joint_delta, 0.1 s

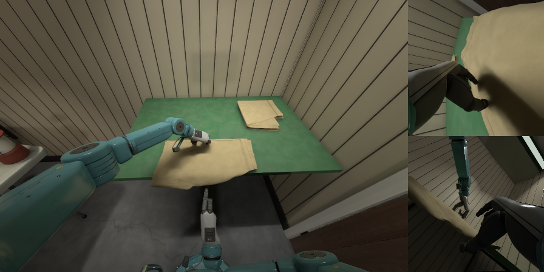R joints 22 12 -99 81 -86 -98 111, 349 -10 -4, 91 0 -42, 42 -1 91, 54, tips 15 -1 125, 15 94 126, 6 43 74. L joints 72 11 -80 52 88 -38 -67, 633 14 25, 42 2 -91, -4 100 0, 30, tips 15 -16 124, 15 -78 125, 6 -44 74. Torso joints 305. Base. Head 0 45. Camera 150 0 563, 71 0 -71, 0 -100 0

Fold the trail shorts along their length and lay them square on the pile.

R500500500500500500500499t500500500i500500500m500500500 L497497502494501502494501t500500500i500500500m500500500 E499500
